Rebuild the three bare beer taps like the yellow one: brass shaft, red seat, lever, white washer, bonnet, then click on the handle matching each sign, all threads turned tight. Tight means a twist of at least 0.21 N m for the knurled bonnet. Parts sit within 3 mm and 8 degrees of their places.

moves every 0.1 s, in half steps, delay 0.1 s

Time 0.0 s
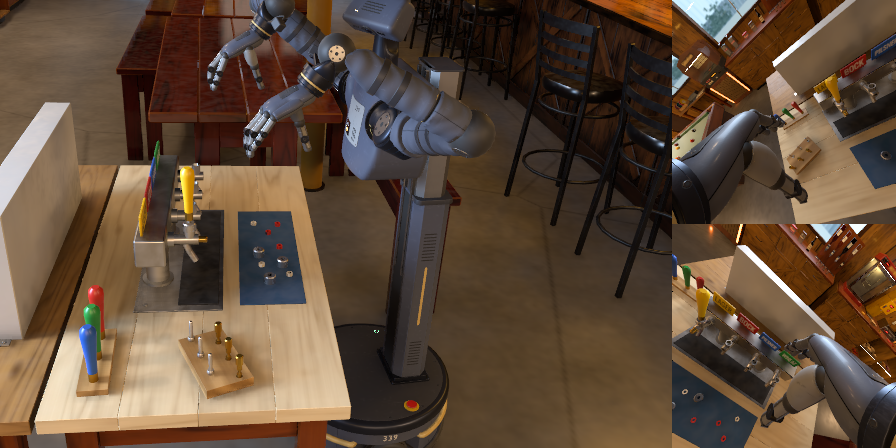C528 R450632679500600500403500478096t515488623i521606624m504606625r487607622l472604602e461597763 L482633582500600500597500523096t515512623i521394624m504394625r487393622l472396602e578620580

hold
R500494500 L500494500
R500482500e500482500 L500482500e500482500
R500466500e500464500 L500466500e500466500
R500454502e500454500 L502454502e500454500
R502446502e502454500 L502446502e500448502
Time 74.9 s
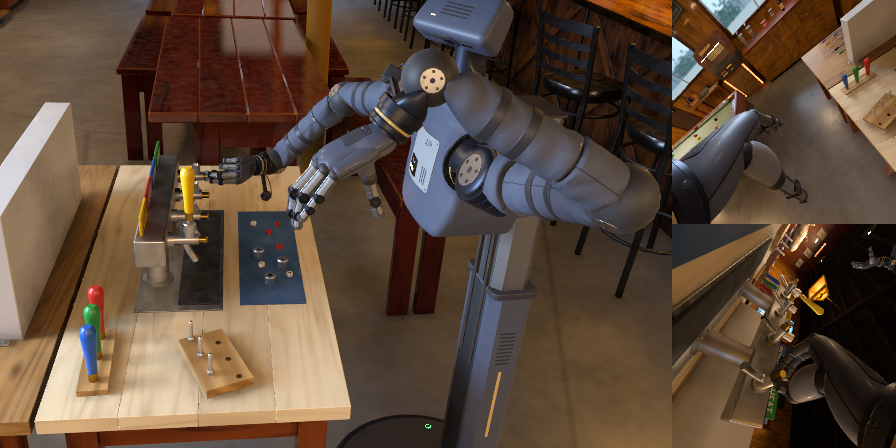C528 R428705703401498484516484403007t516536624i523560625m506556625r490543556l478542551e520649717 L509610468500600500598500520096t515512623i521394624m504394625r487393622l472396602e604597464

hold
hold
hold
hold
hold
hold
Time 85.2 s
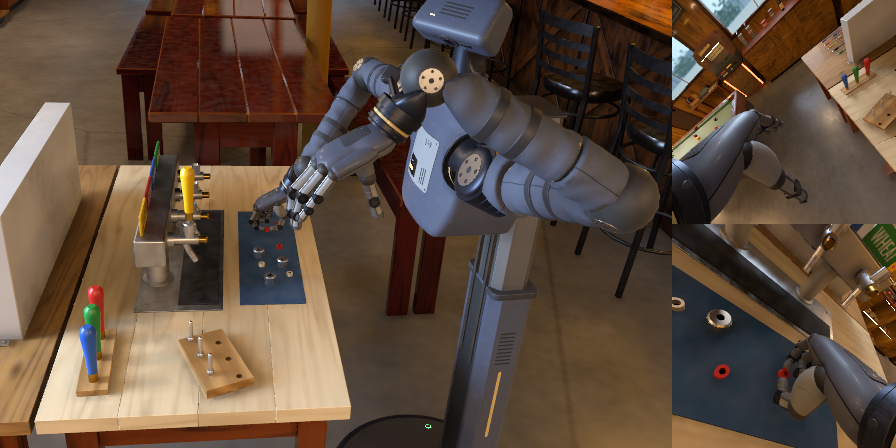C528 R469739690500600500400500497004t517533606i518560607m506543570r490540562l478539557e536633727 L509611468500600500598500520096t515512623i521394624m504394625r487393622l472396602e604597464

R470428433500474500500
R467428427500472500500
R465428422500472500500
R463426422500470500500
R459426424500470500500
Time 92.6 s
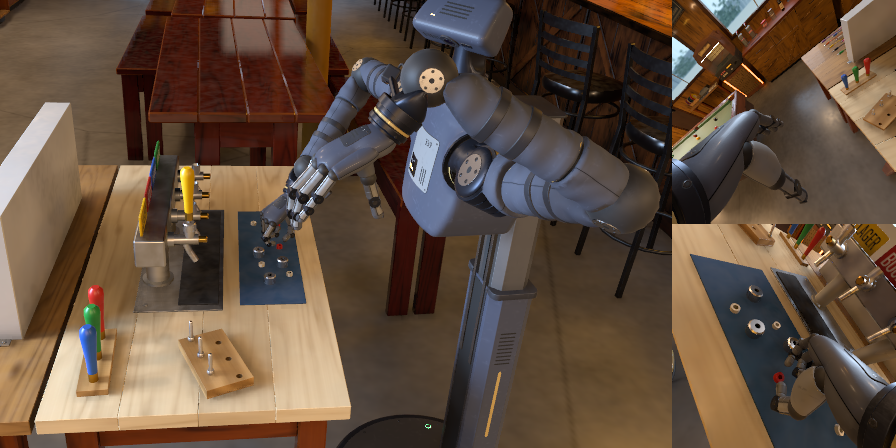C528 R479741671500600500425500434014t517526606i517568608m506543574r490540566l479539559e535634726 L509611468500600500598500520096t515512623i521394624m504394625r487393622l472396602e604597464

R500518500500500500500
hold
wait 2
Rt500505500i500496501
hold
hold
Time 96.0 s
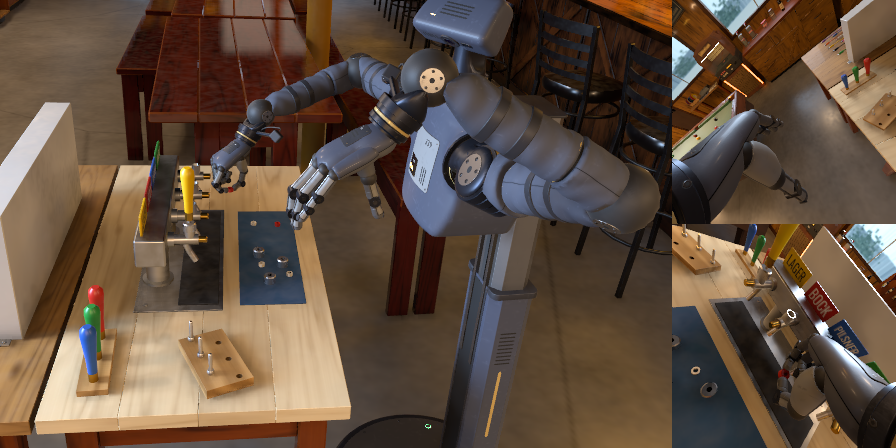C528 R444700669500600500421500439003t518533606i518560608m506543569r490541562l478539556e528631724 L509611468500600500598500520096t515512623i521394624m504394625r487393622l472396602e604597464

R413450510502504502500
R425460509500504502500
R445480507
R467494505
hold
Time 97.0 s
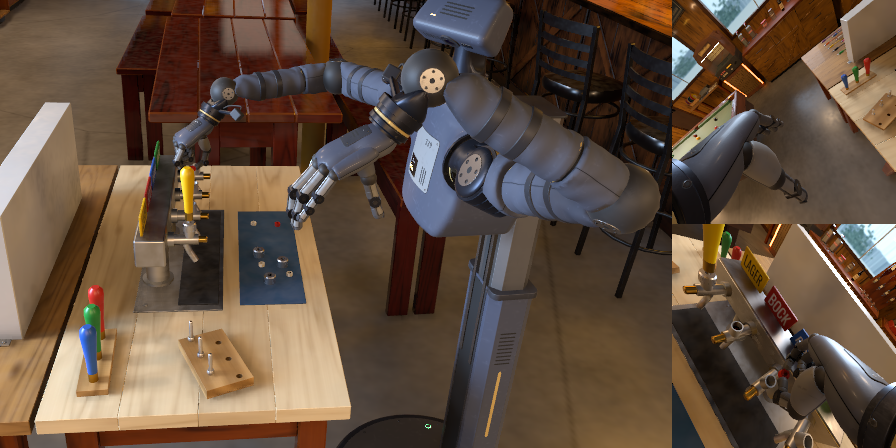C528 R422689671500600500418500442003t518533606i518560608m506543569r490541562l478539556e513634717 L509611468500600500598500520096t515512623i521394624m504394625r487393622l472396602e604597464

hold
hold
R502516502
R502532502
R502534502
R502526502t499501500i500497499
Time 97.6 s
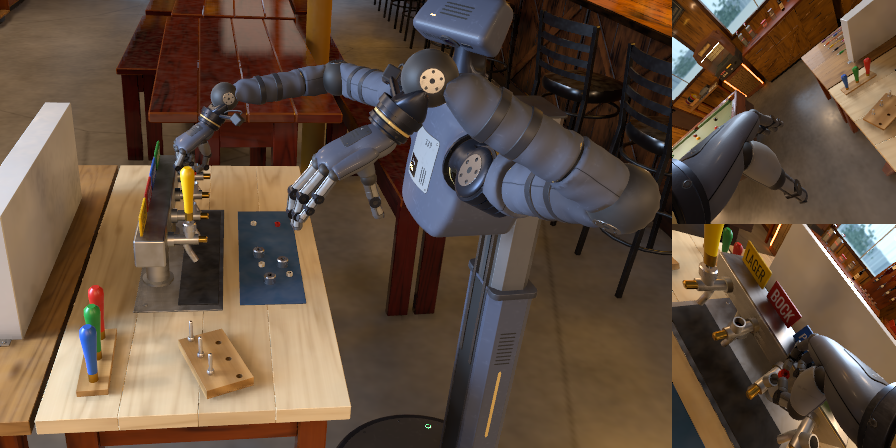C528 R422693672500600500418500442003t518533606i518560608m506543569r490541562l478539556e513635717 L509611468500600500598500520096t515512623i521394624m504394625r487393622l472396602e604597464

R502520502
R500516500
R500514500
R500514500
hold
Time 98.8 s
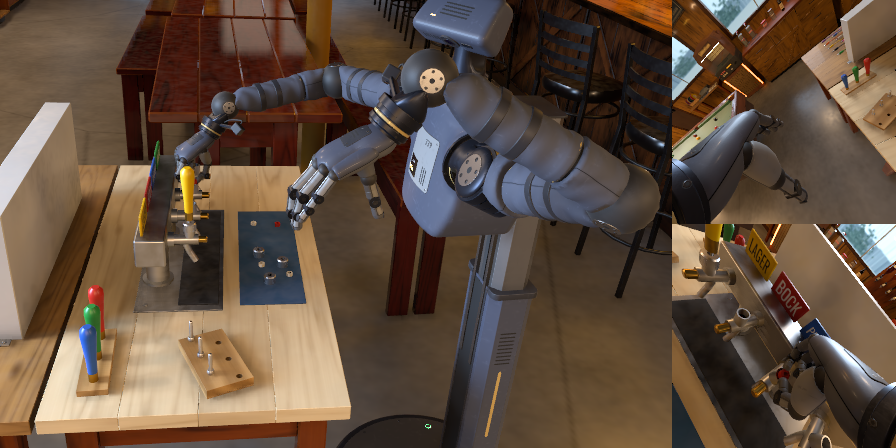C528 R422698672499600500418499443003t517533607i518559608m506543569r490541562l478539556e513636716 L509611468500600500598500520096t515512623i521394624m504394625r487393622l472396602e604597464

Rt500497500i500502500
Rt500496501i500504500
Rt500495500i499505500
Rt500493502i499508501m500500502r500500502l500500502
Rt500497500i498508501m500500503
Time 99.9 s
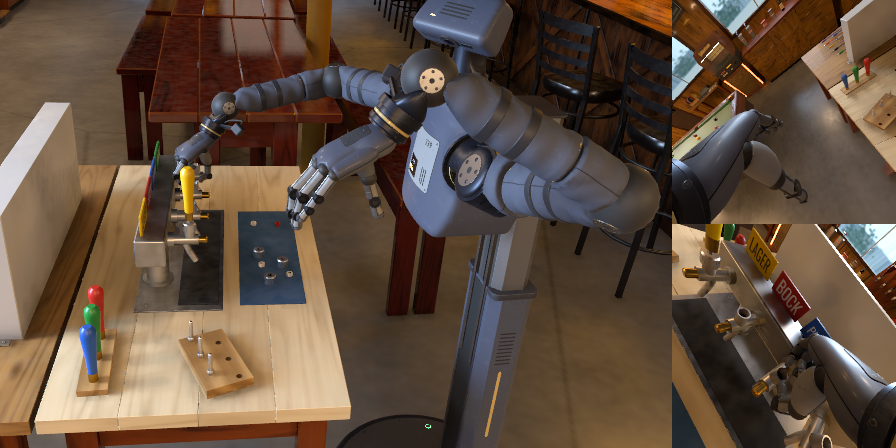C528 R422699672500600500418500443014t517526607i517568608m506543574r490541565l479539559e513636716 L509611468500600500598500520096t515512623i521394624m504394625r487393622l472396602e604597464

R517462512500502500500
R548468528500506500500
R578490545500508500500
R589518554500508500500
R588538552500508500500
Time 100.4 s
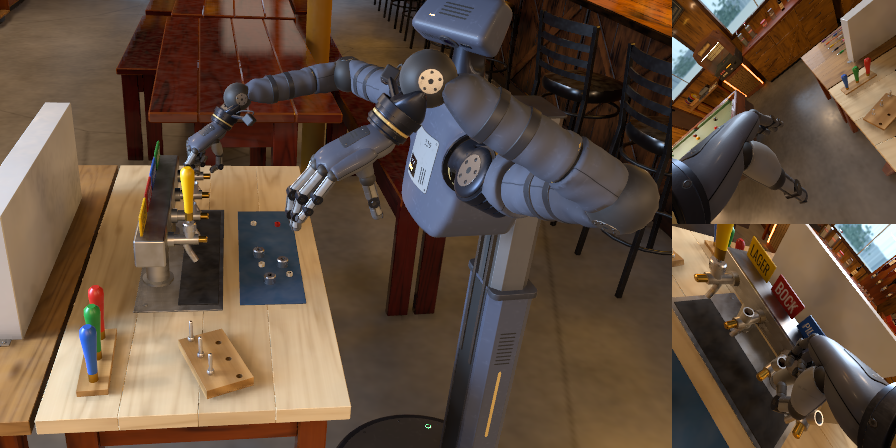C528 R431693678499600500416500445014t517526607i517568608m506543574r490541566l478539560e523632722 L509611468500600500598500520096t515512623i521394624m504394625r487393622l472396602e604597464

R582556548500510498500
R578564545500512498500
R574568545500512500500
R574570545500510500500
R572572543500510500500
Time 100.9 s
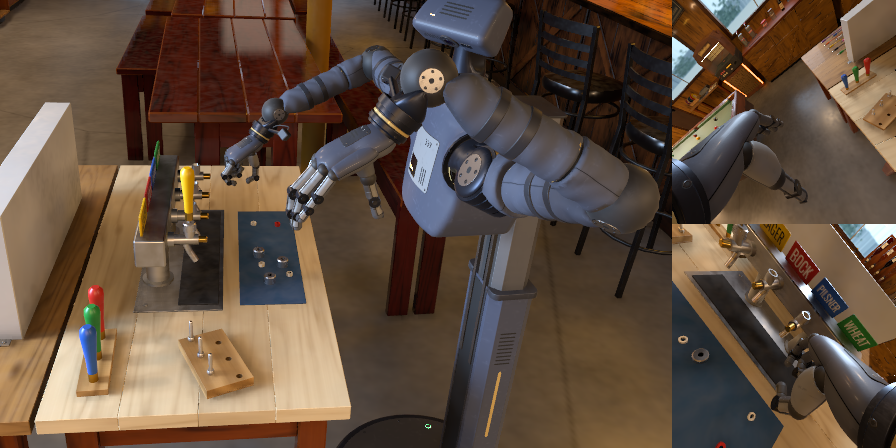C528 R453707691499600501411500454014t517526607i517568608m506543574r490541566l478539560e541626729 L509611468500600500598500520096t515512623i521394624m504394625r487393622l472396602e604597464

R570574543498510500500e526490504
R567572540500510500500e518496504
R559566538500510500500e508498501
R544556526e496502500
R529546517500504498500e490508499
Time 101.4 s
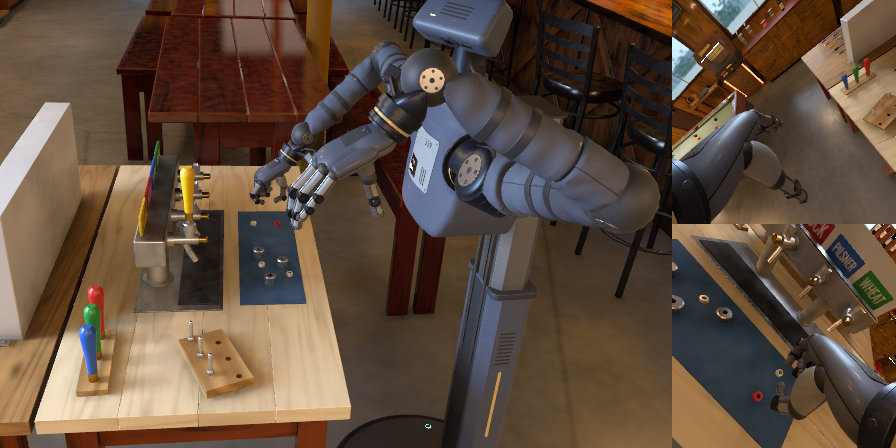C528 R471726701499600500408499462014t517526607i517568608m506543574r490541566l478539560e547623729 L509610468500600500598500520096t515512623i521394624m504394625r487393622l472396602e604597464

R511526507e492506499
Re496502500
hold
hold
hold
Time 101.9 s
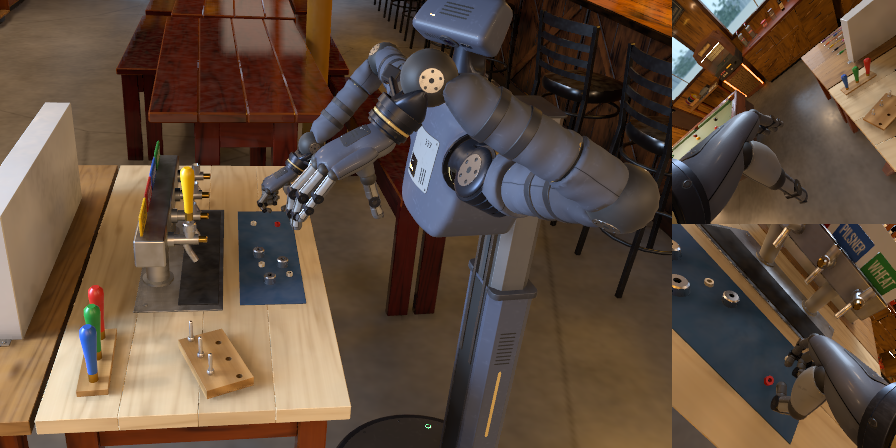C528 R475732704500600500407500464014t517526607i517568608m506543574r490541566l478539560e546624729 L509611468500600500598500520096t515512623i521394624m504394625r487393622l472396602e604597464

hold
R500500500
hold
hold
R502516498
R504532496500498500500
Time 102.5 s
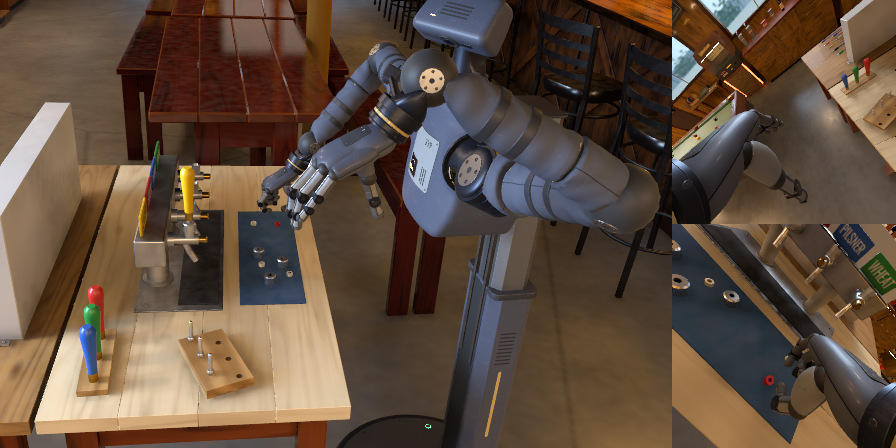C528 R475732704500600500407500464014t517526607i517568608m506543574r490541566l478539560e546624729 L509611468500600500598500520096t515512623i521394624m504394625r487393622l472396602e604597464

R502540498
R500540500
R500536500
R502530498
R500518500
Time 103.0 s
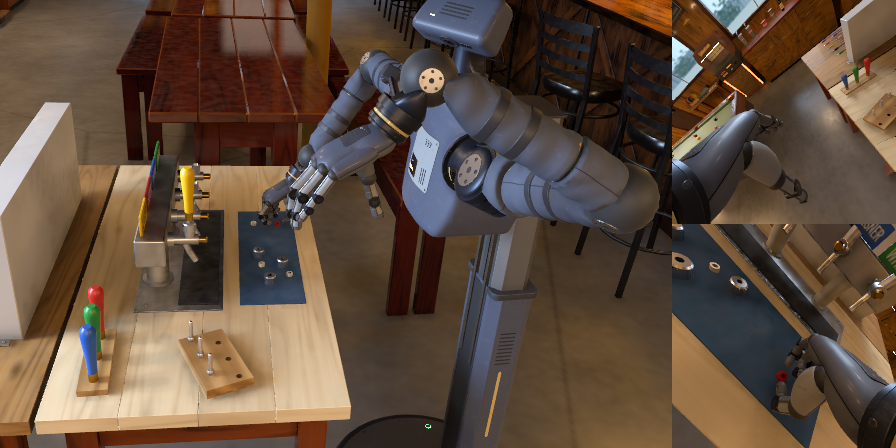C528 R475742703500600500407500463014t517526607i517568608m506543574r490541566l478539560e540629728 L509611468500600500598500520096t515512623i521394624m504394625r487393622l472396602e604597464

hold
hold
hold
Rt500504500i500497501
Ri500496501
Rt501505500
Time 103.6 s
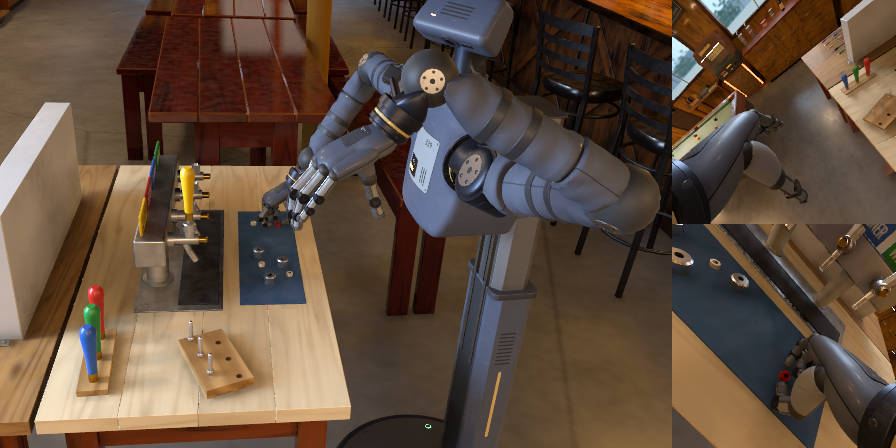C528 R475744703500600500407500463012t517527606i517566607m506543574r490541566l478539560e539630728 L509611468500600500598500520096t515512623i521394624m504394625r487393622l472396602e604597464

Ri501495500
hold
Rt500502500i501495500
Rt500502500i500496500
Rt500502500i500496500
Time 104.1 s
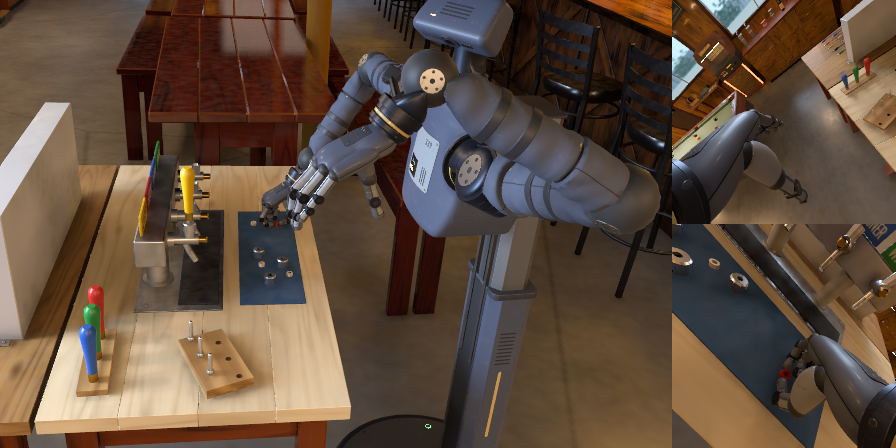C528 R475744703499600500407500463005t518532606i518561607m506543574r490541566l478539560e539630728 L509611468500600500598500520096t515512623i521394624m504394625r487393622l472396602e604597464

Rt500501500i499500500
Rt500500499i500499499m500500499r500500499l501500499
Rm500500497r500500498l501500498
Rt500501500i500497500r500500497l501500497
Rt500501500m500500497r500500497
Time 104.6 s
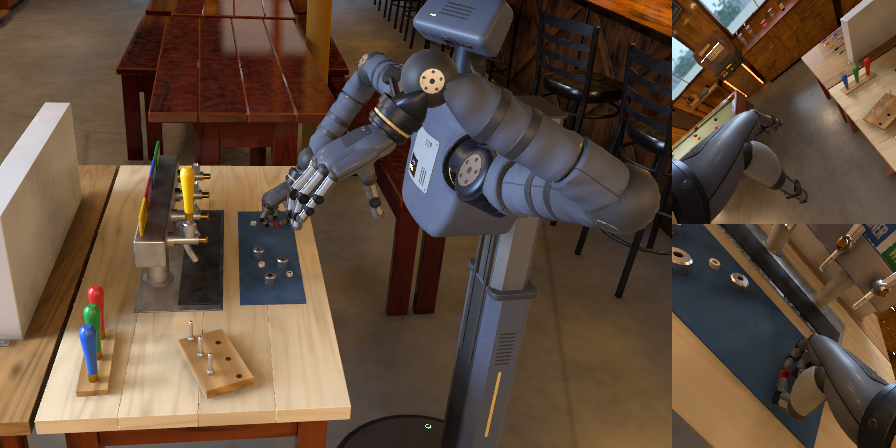C528 R475744703500600500407500463005t518532606i518561607m507543572r490541565l479539558e539630728 L509611468500600500598500520096t515512623i521394624m504394625r487393622l472396602e604597464

Ri500498500
Rm500500498l500501499
R504500502
R502482502i500498500
R498458500
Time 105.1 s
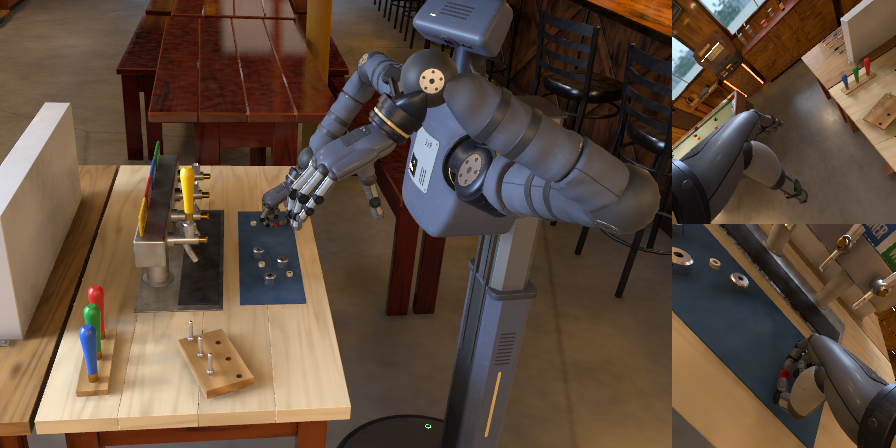C528 R476743703500600500407500463004t518532606i518560607m507543569r490541562l479540556e539630728 L509611468500600500598500520096t515512623i521394624m504394625r487393622l472396602e604597464

R482438496500498500500
R465430491500496500500
R449424487500494500500
R441418489500492500500
R437416488500490500500
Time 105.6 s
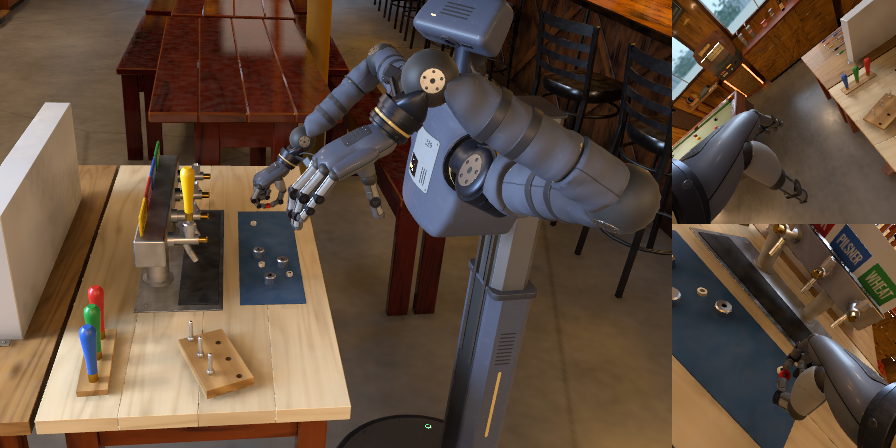C528 R467726701500600500408500460004t518532606i518560608m507543569r490541562l479540556e544625729 L509611468500600500598500520096t515512623i521394624m504394625r487393622l472396602e604597464

R435418490500490500500
R430420492500490500500
R426424493500490500500
R422430495500492500500
R418436498500492500500
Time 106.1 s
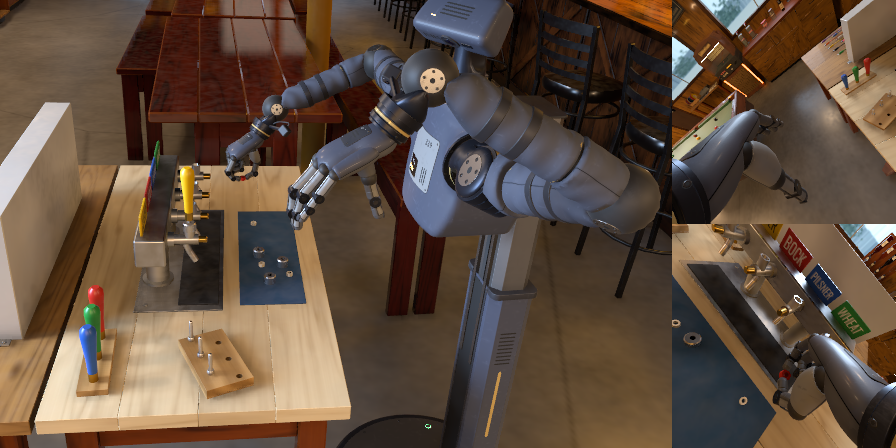C528 R449705699500600501413500452004t518532606i518560608m507543569r490541562l479540556e541626729 L509610468500600500598500520096t515512623i521394624m504394625r487393622l472396602e604597464

R413442504500492500500
R409448508500490502500
R409454508500490502500t500502500i500497499r500500499
R415462508500490500500
R433478506
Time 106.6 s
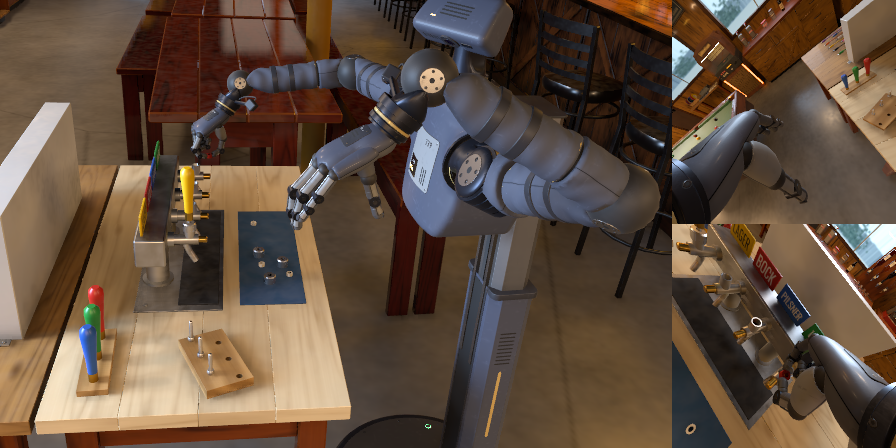C528 R426691700500600500417500444004t517532607i518559608m507543569r490541562l479540556e525632723 L509610468500600500598500520096t515512623i521394624m504394625r487393622l472396602e604597464

R455492504
R480498504
R496498502502500502500
R500500500
hold
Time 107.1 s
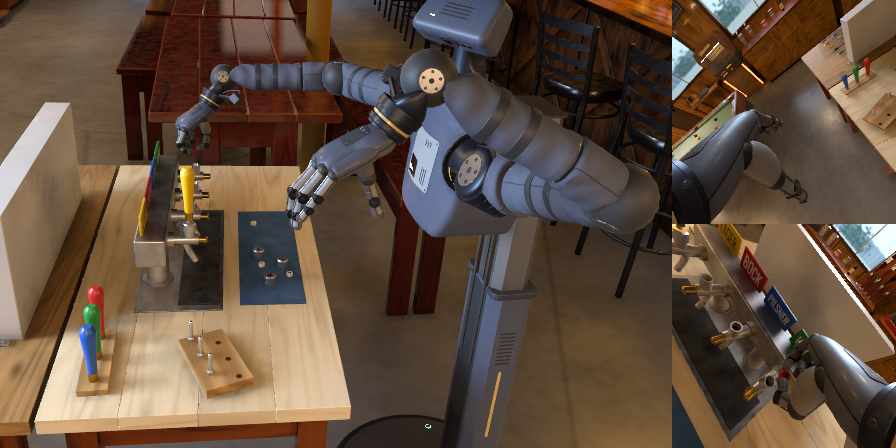C528 R418688701499600500418500443004t517532607i518559608m507543569r490541561l479540556e514635717 L509611468500600500598500520096t515512623i521394624m504394625r487393622l472396602e604597464

hold
R500500500
hold
hold
R504516500
R504532500
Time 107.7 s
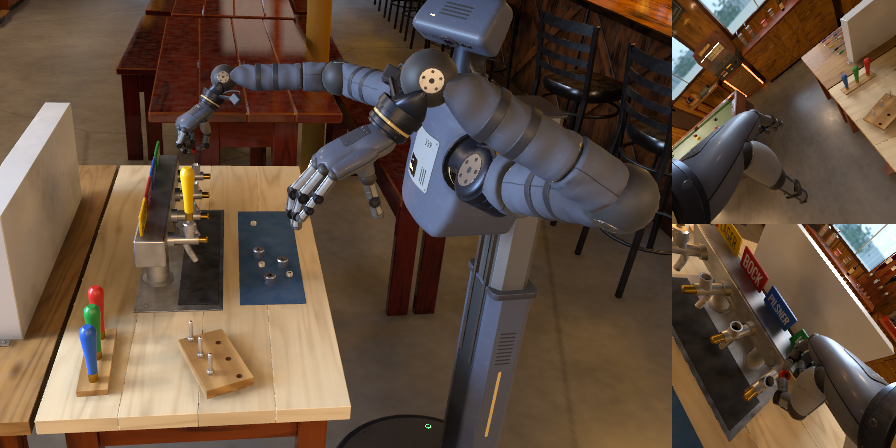C528 R417689701499600501418500443004t517532607i518559608m507543569r490541561l479540556e514635717 L509611468500600500598500520096t515512623i521394624m504394625r487393622l472396602e604597464

R504534500
R502526500
R502520500
R502516500
R500514500
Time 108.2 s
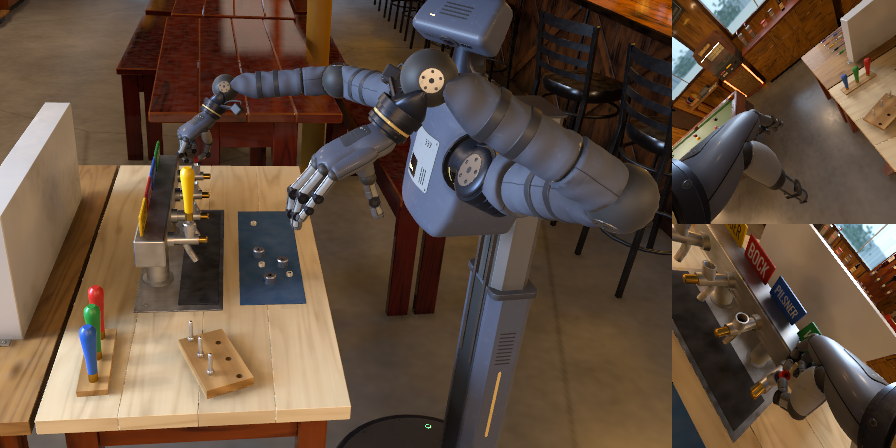C528 R418696701499600501418500443004t517532607i518559608m507543569r490541561l479540556e515637717 L509611468500600500598500520096t515512623i521394624m504394625r487393622l472396602e604597464

R500512500
R500508500
hold
hold
hold
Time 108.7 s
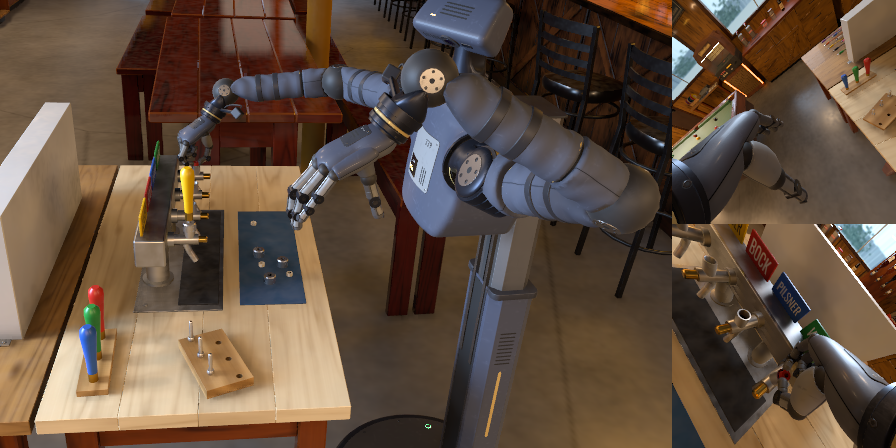C528 R418698701499600500418500443004t517532607i518559608m507543569r490541561l479540556e515637717 L509611468500600500598500520096t515512623i521394624m504394625r487393622l472396602e604597464

R502502500
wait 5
Rt500501500i500499500
Rt500499500i500499500
Rt500498500i500502500
Rt500497501i500503500
Rt500496501i499505500
Rt500493500i499508500m500500501r500500501l500500501
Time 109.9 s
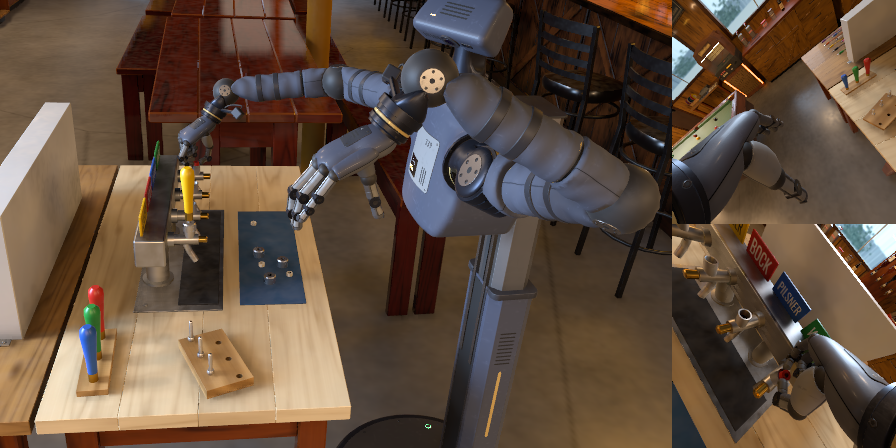C528 R419698701499600501418500443006t517531607i518561607m507543569r490541561l479540556e515637717 L509611468500600500598500520096t515512623i521394624m504394625r487393622l472396602e604597464

Rt500493500m500500503r500500502l500500502
Rt500497500m500500504
Rt500501500i500501500r500500502
Rm500500502r500500502l500500501
Rr500500502
hold
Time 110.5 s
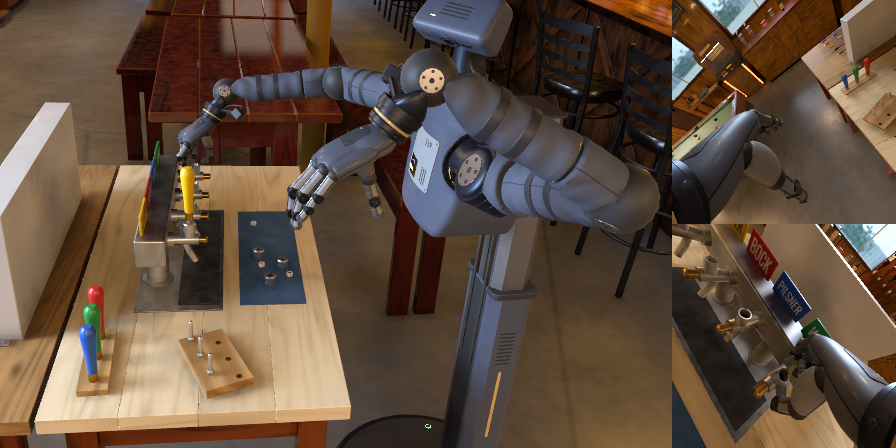C528 R419698701499600501418500443014t517526607i517568607m507543573r490541565l478540558e515637717 L509611468500600500598500520096t515512623i521394624m504394625r487393622l472396602e604597464

R500494500l501499501
R500482500
R500474500
R500474500
R500482500
R500490500
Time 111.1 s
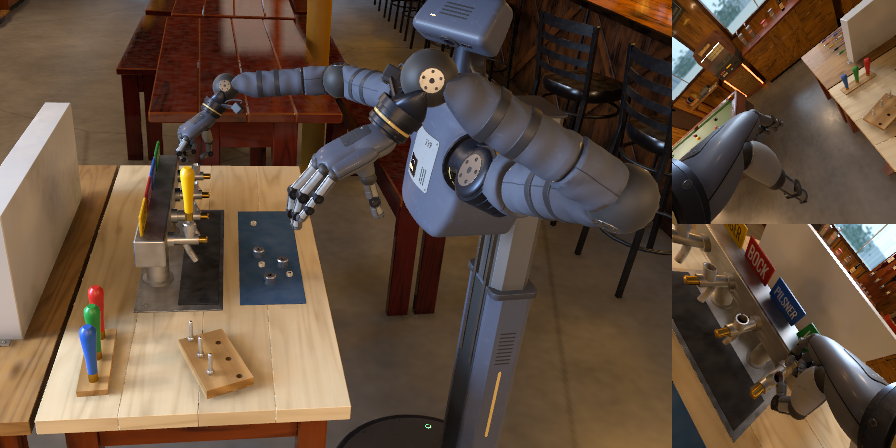C528 R419694701499600500418500443014t517526607i517568607m507543574r490541566l479539559e515636718 L509611468500600500598500520096t515512623i521394624m504394625r487393622l472396602e604597464

hold
R500500500
hold
Rt500499501i499501503
Rt501494508i498508511
Rt501480517i497522517
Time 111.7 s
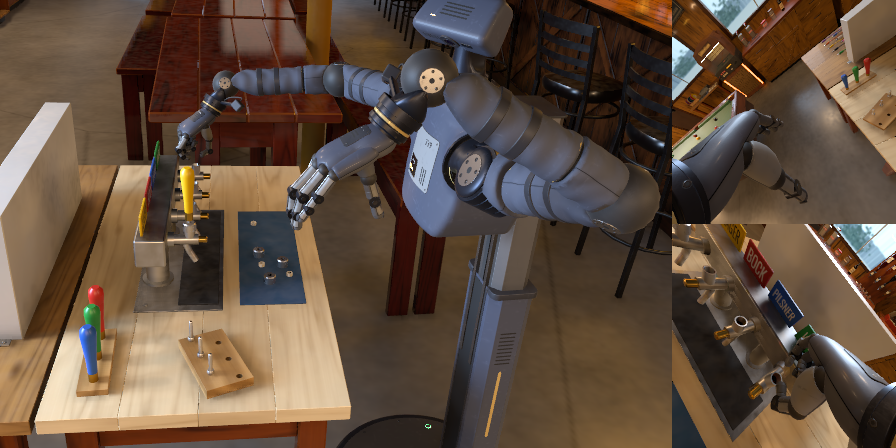C528 R419693701499600501418500443015t517526607i517569610m507543574r490541566l479539559e515636718 L509611468500600500598500520096t515512623i521394624m504394625r487393622l472396602e604597464

Rt501469516i499530513
Rt498469507i500524505
Rt497481500i501515499
Rt497491498
hold
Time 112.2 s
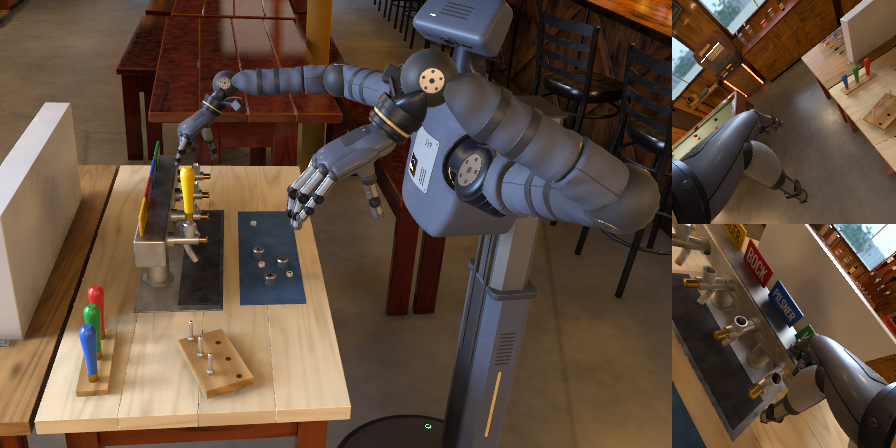C528 R419693701499600501418500443068t516490624i515604624m507543574r490541566l479539559e515636718 L509611468500600500598500520096t515512623i521394624m504394625r487393622l472396602e604597464

Ri500501500
R503498494t500509501i500490501
R514492477t500511501i500489501
R526484454t500514501i500488501
R540476431t500512500i500487500
R548474412t500512500i500486500
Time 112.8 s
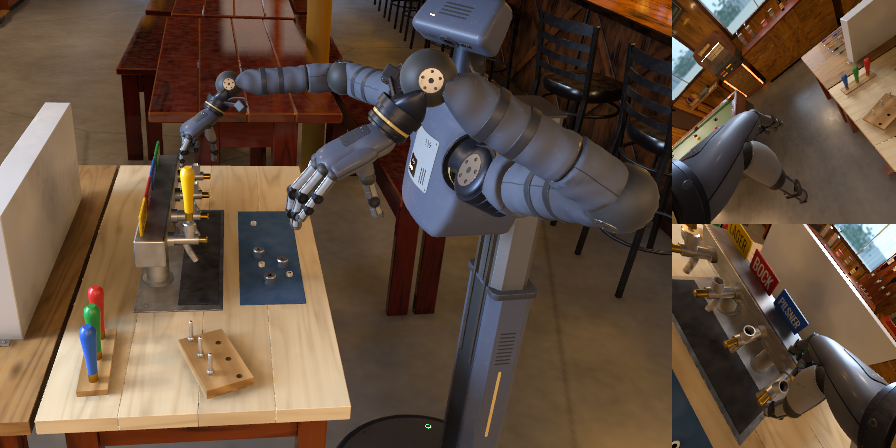C528 R422691694499600501418500443052t515501624i515593625m507543574r490541566l479539559e518635719 L509611468500600500598500520096t515512623i521394624m504394625r487393622l472396602e604597464

R553484404t500513500i500488500
R553496400t500512500i500487500
R553508402t500511500i500488500
R553512402498498498500t500509500i500488500
R553516402t500509500i500495500
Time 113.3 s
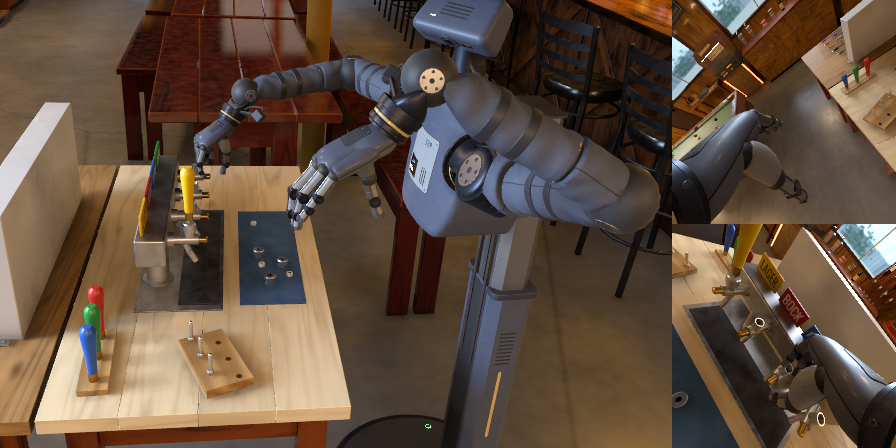C528 R436689669499600501418500443023t515519624i515572625m507543574r490541566l479539559e524632723 L509611468500600500598500520096t515512623i521394624m504394625r487393622l472396602e604597464

R553516400t500509500i500495500e485502493
R553518400t500501499
R553520402t501505498i501491498m500500499r500500499l500500499
R551524402t500501500i500499500m500500501r500500501l500500501
R549522402t500506499i500496499m500501500r500500499l500500499
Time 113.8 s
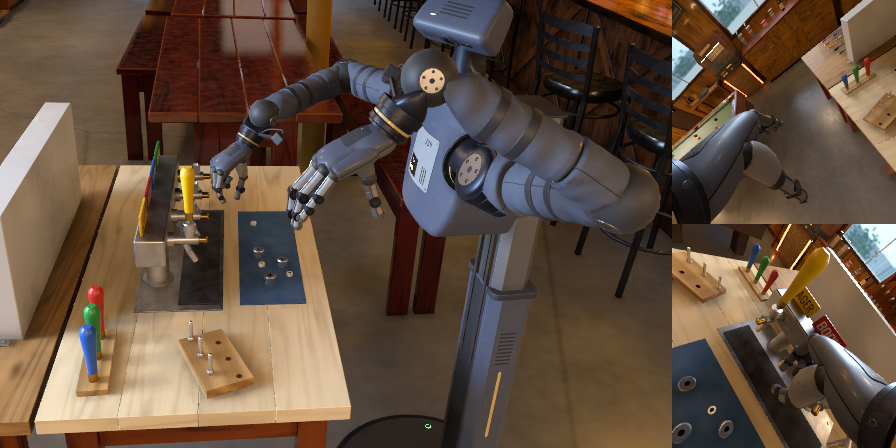C528 R450694643500600501419500442010t515527623i516562624m507543573r490541565l479539559e520634720 L509611468500600500598500520096t515512623i521394624m504394625r487393622l472396602e604597464

R545522400t501509499i501494499m500500497r500500497l500500497
R539524399t500499500i500501500m499500500r500499500l501500500
R532524394t500502500i500498500m499500500r500500501l500500501e435540442
R524524394500498500500t499495501i499506501m500500502r500500502e432540429
R514524391l500500501e433542420
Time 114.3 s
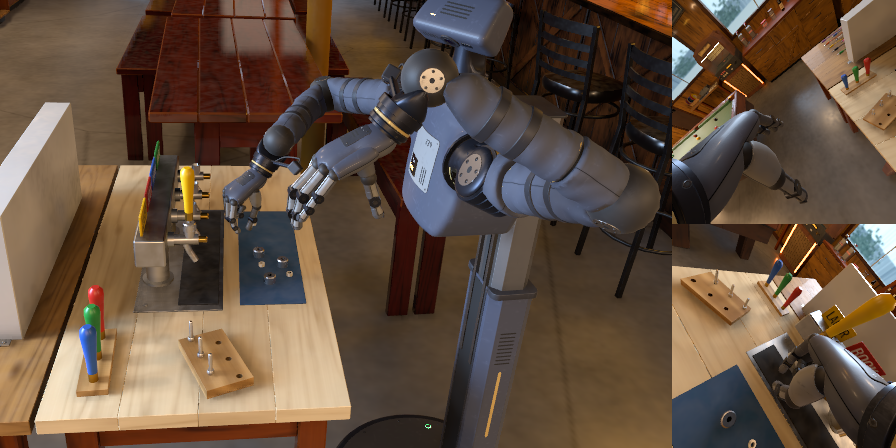C528 R461700616500600500419500442005t515532623i516561624m506543573r490540565l479539559e506644709 L509611468500600500598500520096t515512623i521394624m504394625r487393622l472396602e604597464

R504524392m500500501
R490524393
R478524393
R463522398
R451520403e465516404
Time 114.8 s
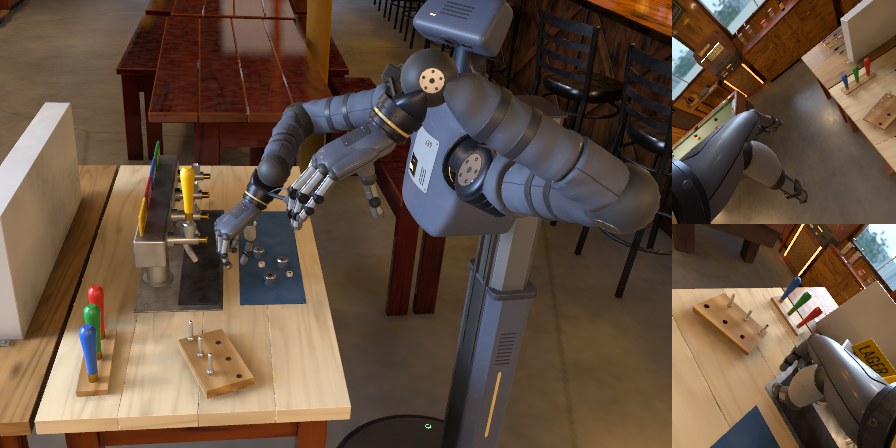C528 R459707587500600501419501441010t515529624i515565625m506543574r490540566l479539559e490655685 L509611468500600500598500520096t515512623i521394624m504394625r487393622l472396602e604597464

R442518406498500502500e469508405
R440518408e477506405
R442518412
R447520423
R461526444
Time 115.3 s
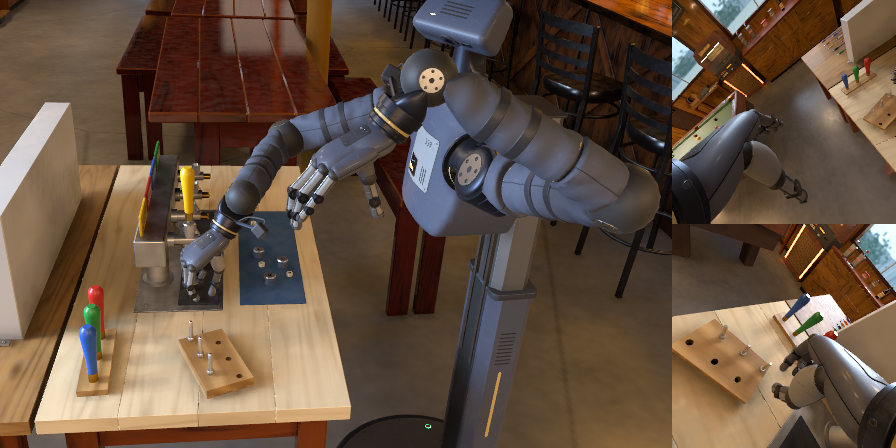C528 R444712562500600500419500441010t515529624i515565625m506543574r490540566l479539559e483658658 L509611468500600500598500520096t515512623i521394624m504394625r487393622l472396602e604597464

R475524468
R487516487
hold
hold
R500500502500498500500
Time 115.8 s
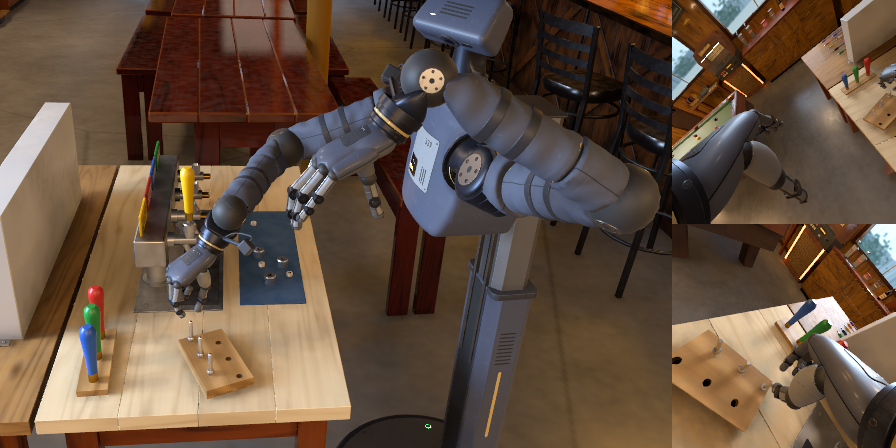C528 R439716556500600500419500441010t515529624i515565625m506543574r490540566l479539559e483660648 L509611468500600500598500520096t515512623i521394624m504394625r487393622l472396602e604597464

R500500502
hold
hold
R500502502
R500514504t500501500
R499528508t500505499i500496499m500500499r500500499l500500499
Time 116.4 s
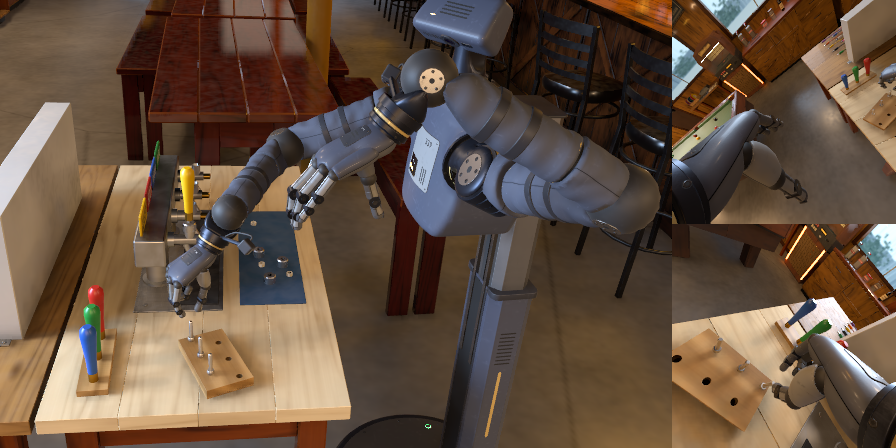C528 R439717556500600500420500440010t515529624i515565625m506543574r490540566l479539559e483660648 L509611468500600500598500520096t515512623i521394624m504394625r487393622l472396602e604597464

R499536508t500500501i500501500m500500501r500500501l501500500
R499536506t500504499i500497499m500500499r500500499
R500534502t501507498i501493498m500500497r500500497l500501498
R500528500t500499500i499502501m500501500r500500501l500500501
R500516500t500502500i500500501m500500501r500500501l500499500
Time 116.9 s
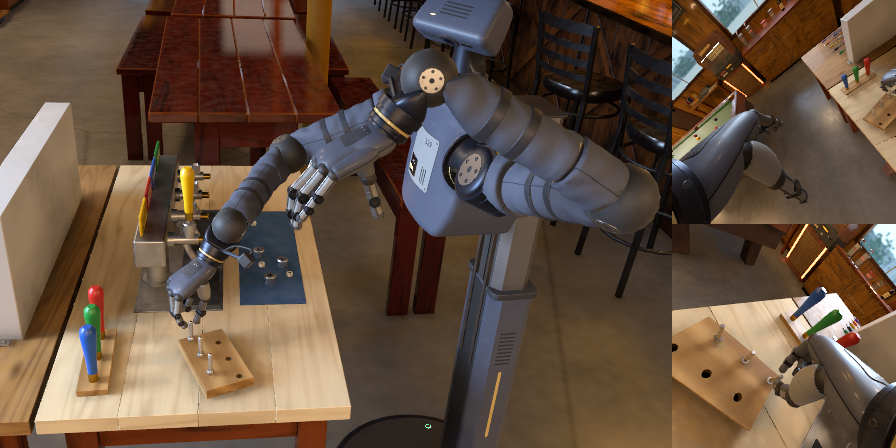C528 R439726558500600500420500440001t515535623i516559623m506543572r490540564l479540558e484664648 L509611468500600500598500520096t515512623i521394624m504394625r487393622l472396602e604597464

Rt500505499i500497499m500500498r500501499l500500499
Rt500498501i500501500m500500501r500500501l500500501
Rt500501500i500497499m500500501r500500499l500501500
Rt500499502i500501502r500500502l500500501
Rt500502501i500499501m500500501
